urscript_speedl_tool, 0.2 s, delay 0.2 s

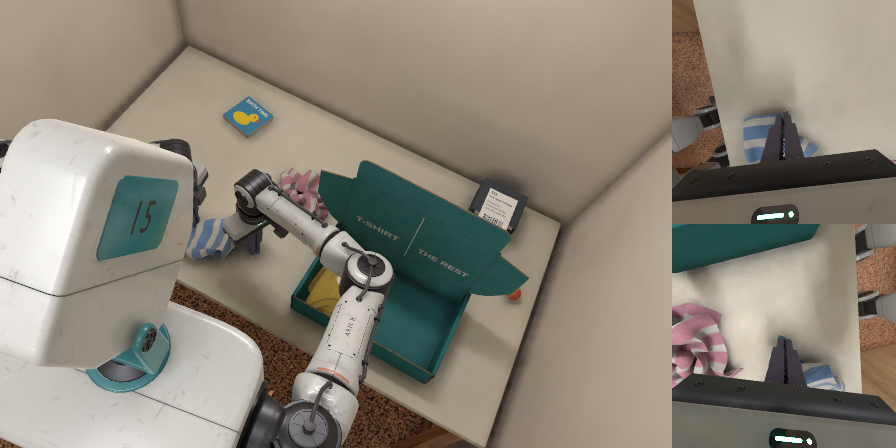R -76 1158 543, -3 100 -3, -76 -5 -64, 2. L -224 1144 604, 0 100 0, 36 0 93, 3. Base. Camera 1179, 9 88 47, 99 -11 0

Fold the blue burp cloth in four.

speedl(in_tool([0.034, -0.021, -0.138, 0.09, 0.01, -0.33]), a=5) # right
rq_move(251) # right
speedl(in_tool([-0.006, 0.025, -0.119, -0.01, 0.00, 0.10]), a=5) # left
rq_move(255) # left
set_base([0.000, 0.000, 0.00])
